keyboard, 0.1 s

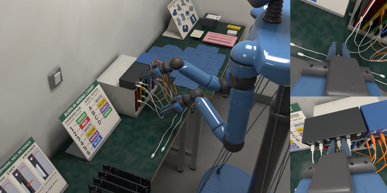R 0 1157 1672, -74 59 33, 42 1 91, 20. L 98 1267 1478, -75 64 17, 22 0 98, 20. Base. Camera 1395, 0 62 79, 100 1 0

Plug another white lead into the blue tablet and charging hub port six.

R> d11 r5 s5 k1 l2 L> a2 f1 s4 q2
